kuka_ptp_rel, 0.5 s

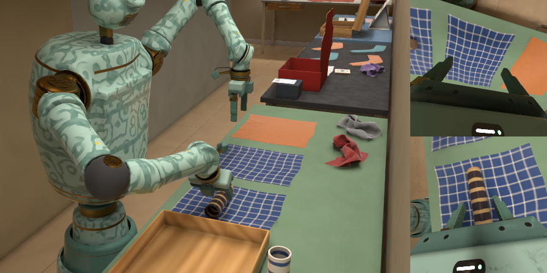R joints 79 39 -93 111 -111 54 -37, 432 -28 856, 1 60 -80, 100 0 1, 62. L joints -14 137 8 127 133 -58 55, 388 325 982, 0 0 -100, 0 100 0, 110. Torso joints 287. Base. Camera 807 -1144 1512, -32 87 -38, 94 35 0

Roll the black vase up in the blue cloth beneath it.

R: PTP_REL {A1 9.46, A2 -1.55, A3 -5.05, A4 7.99, A5 -8.42, A6 14.67, A7 9.68}
R: GRIP(53.0)
